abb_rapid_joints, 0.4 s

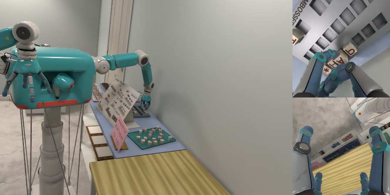R joints 91 52 -50 93 103 -116 -24, 442 -197 442, 0 0 -100, 0 100 0, 126, tips 0 -73 123, 72 0 123, 0 72 123, -72 0 123. L joints -1 105 -102 75 23 34 55, -53 751 45, -1 -3 -100, -98 19 1, 0, tips 0 -24 79, 16 0 124, 0 5 96, -15 0 124. Torso joints 538. Base. Camera 1288 -327 759, -73 59 -34, 58 80 15
T_ROB_R: MoveAbsJ [91.5,51.7,-49.5,93.4,103.4,-115.6,-24.0], vmax, fine, tool0;
T_ROB_R: g_MoveTo 126.1;
T_ROB_R: Set_thumb [0.0,-72.6,123.2];
T_ROB_R: Set_index [72.4,0.0,123.3];
T_ROB_R: Set_middle [0.0,72.4,123.3];
T_ROB_R: Set_ring [-72.4,0.0,123.3];
T_ROB_L: MoveAbsJ [-1.2,104.7,-102.3,75.3,23.4,33.6,55.0], vmax, fine, tool0;
T_ROB_L: g_MoveTo 0.0;
T_ROB_L: Set_thumb [0.0,-23.8,79.4];
T_ROB_L: Set_index [15.6,0.0,124.5];
T_ROB_L: Set_middle [0.0,5.5,95.7];
T_ROB_L: Set_ring [-14.8,0.0,123.9];
Set_torso [537.7];
Set_base [0.0,0.0,0.0];

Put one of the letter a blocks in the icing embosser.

T_ROB_R: MoveAbsJ [91.5,51.6,-49.5,93.4,103.4,-115.6,-23.9], vmax, fine, tool0;
T_ROB_L: MoveAbsJ [-1.4,102.6,-102.1,73.7,23.9,33.1,54.9], vmax, fine, tool0;
T_ROB_L: Set_thumb [0.0,-23.5,84.3];
T_ROB_L: Set_index [0.7,0.0,117.5];
T_ROB_L: Set_middle [0.0,12.0,85.3];
T_ROB_L: Set_ring [-2.0,0.0,117.5];
